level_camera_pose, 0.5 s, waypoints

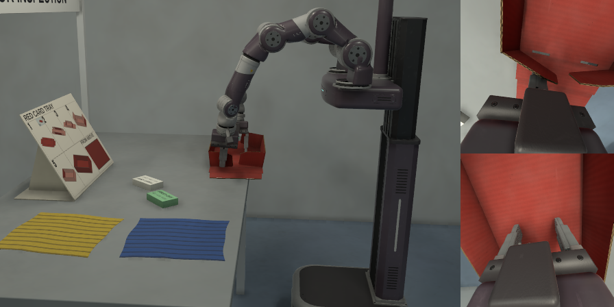R 28 563 2115, -1 97 -25, -100 0 4, 70. L -22 550 1912, -8 98 20, 100 9 -1, 0. Base. Camera 580, 0 26 97, 100 -1 0
R507641779499597475400500504070 L495638728492598520600509499000 B500500500

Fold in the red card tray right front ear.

R507642779499597475400500504070 L495638744499598521600502497000
